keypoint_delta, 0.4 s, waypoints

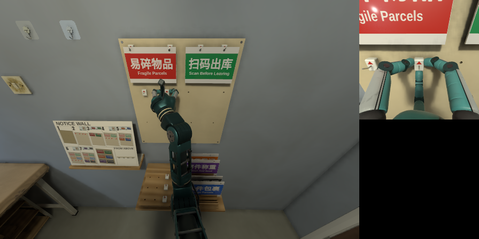R -59 202 529, 1 -4 100, 87 50 1, 23, tips 0 -20 152, 17 10 152, -16 9 151. Base. Head 86 33. Camera 733, 0 55 84, 100 0 0

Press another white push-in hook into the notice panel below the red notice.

R500501498494497500504503500t500497499i503501499m497501499 B500500500
